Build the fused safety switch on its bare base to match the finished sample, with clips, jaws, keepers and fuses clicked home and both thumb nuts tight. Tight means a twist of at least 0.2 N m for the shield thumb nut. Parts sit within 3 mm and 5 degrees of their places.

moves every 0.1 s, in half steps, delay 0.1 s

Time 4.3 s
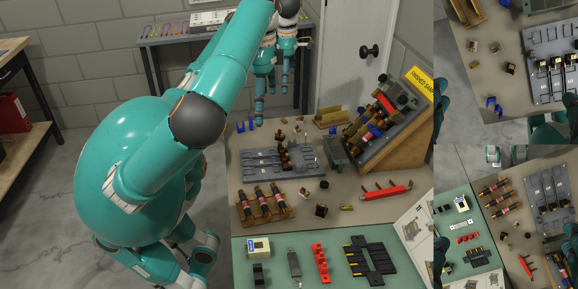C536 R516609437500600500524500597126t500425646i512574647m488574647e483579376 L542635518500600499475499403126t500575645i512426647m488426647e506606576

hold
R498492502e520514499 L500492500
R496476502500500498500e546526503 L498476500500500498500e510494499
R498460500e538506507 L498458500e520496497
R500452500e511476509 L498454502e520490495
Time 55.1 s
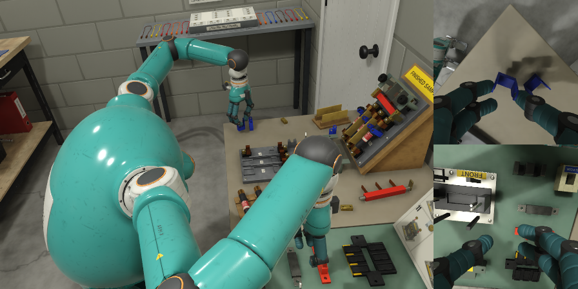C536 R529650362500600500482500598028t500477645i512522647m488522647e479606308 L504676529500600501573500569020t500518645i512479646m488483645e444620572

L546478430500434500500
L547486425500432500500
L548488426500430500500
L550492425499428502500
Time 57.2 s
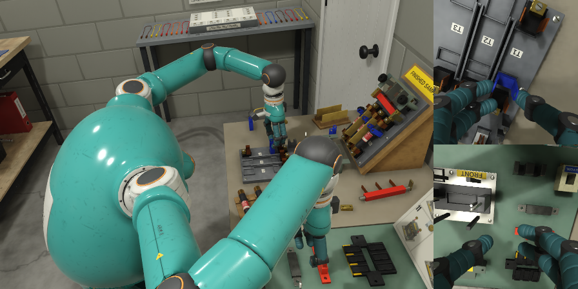C536 R529650362500600500482500598028t500477645i512522647m488522647e479606308 L528677493499600498465502594020t500518645i512479646m488483645e480623550

L500502500
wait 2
Lt500498499i500504499
Lt500500501i500500501
Lt500502500i500498500m500498500
Lt500503500i500497500m500497500
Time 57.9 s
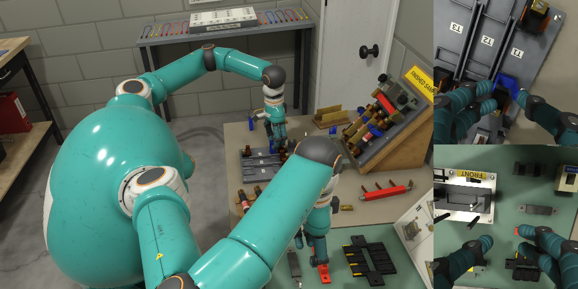C536 R529650362500600500482500598028t500477645i512522647m488522647e479606308 L529678493499600498465502594022t500519646i512478647m488483645e480624550

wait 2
Li500501500
hold
L500490500m500498501
L500472500
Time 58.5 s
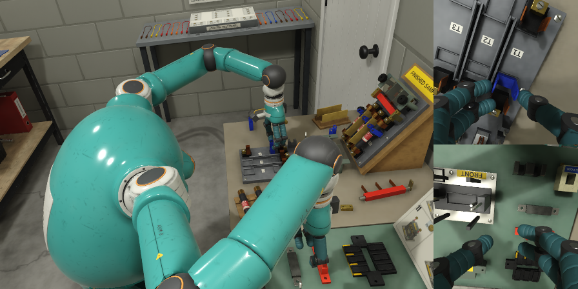C536 R529650362500600500482500598028t500477645i512522647m488522647e479606308 L529678493499600498465502594026t500522645i512477647m488481645e480624550

L498464489500494500500t500502500m500498501
L492470470501482498500m500498501
L485480445501464498500
L480488422498450499500m500498500
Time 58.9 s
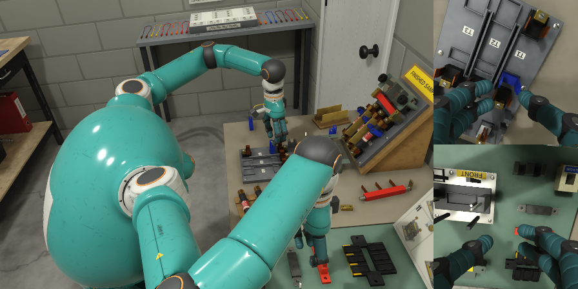C536 R529650362500600500482500598028t500477645i512522647m488522647e479606308 L528672490500600498460502592028t500523645i512477647m488479646e481621548

L476496404498440499500e535486451
L471502393500432497500m500499500
L469506389498428496500
L471510387498426496500
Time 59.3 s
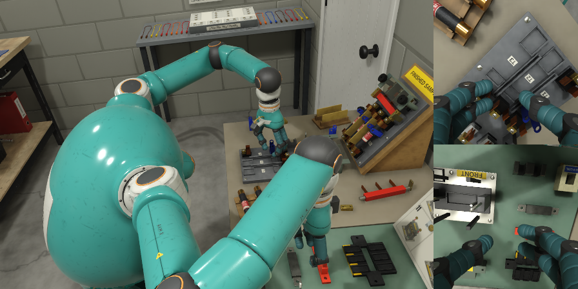C536 R530650362500600500482500598028t500477645i512522647m488522647e479606308 L523671470502600498426503567030t500524645i512477647m488478646e488618538

L472512388500426497500
L472514388500428497500e536492405
L472518396500432497500e529494405
L476520411500442497500e521494414
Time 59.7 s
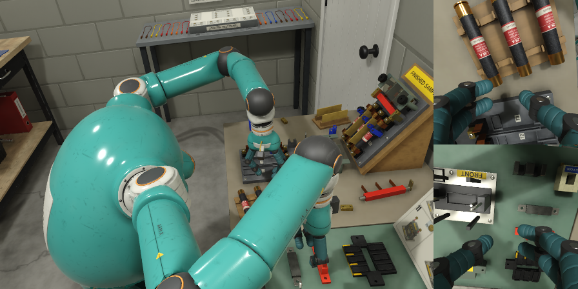C536 R530650362500600500482500598028t500477645i512522647m488522647e479606308 L517674446506600499402506519030t500524645i512477647m488477646e497617519

L484522434500456497500
L489520457498470499500
L494516478498484499500
hold
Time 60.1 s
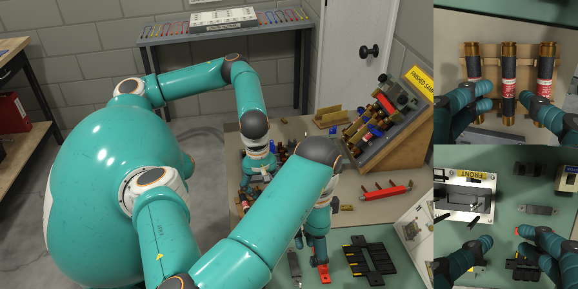C536 R529650362500600500482500598028t500477645i512522647m488522647e479606308 L513678432507600502401507487030t500524645i512477647m488477646e501617504

hold
L500500500500500500500
hold
L502506501
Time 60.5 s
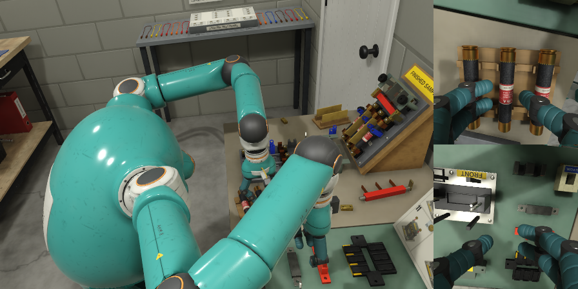C536 R529650362500600500482500598028t500477645i512522647m488522647e479606308 L513679430507600502402507483030t500524645i512477647m488477646e501617503

L503516502499500502500
L503528502499498502500
L503536502
L500532500
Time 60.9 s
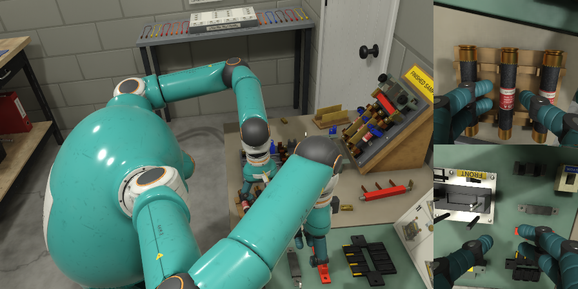C536 R529650362500600500482500598028t500477645i512522647m488522647e479606308 L514683430507600501402507482030t500524645i512477647m488477646e501619504

L500520500
L500510500
hold
hold
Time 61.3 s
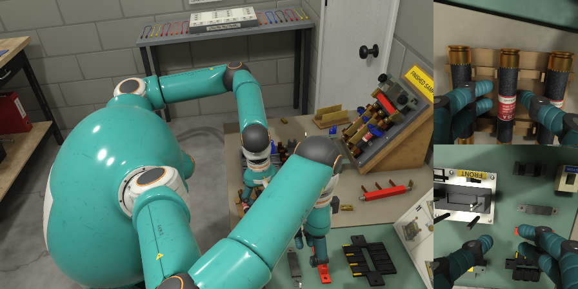C536 R529650362500600500482500598028t500477645i512522647m488522647e479606308 L514687430507600501402507482030t500524645i512477647m488477646e501622503

Lt500496500i500504500m500504500
Lt500495500i500505500
Lt500495500i500505500m500505500
Lt500495500i500505500m500505500
